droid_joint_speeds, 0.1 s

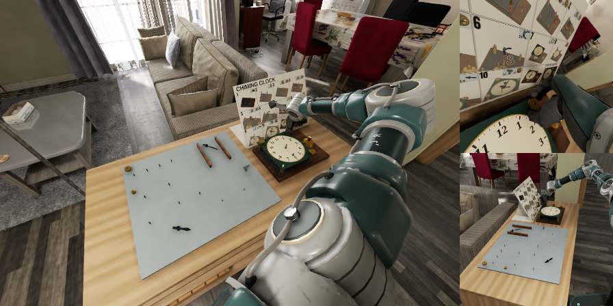R joints 38 97 -73 73 65 -40 73, 330 -751 86, -2 1 -100, 29 -96 -1, 29, tips 14 24 124, 24 68 125, 6 69 125, -10 42 60, -22 40 55. Torso joints 652. Base. Head -49 47. Camera 104 -67 643, 45 -51 -74, -75 -66 0

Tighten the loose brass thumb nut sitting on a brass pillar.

[0.02, -0.01, 0.04, 0.01, -0.01, -0.05, -0.01, 0.69, 0.000, 0.000, 0.000, -0.010, 0.010, 0.000, 0.000, 0.000, 0.000, 0.000, 0.003, 0.010, 0.000, 0.000, 0.000, 0.000, 0.000, 0.000, 0.00, 0.00, 0.00]
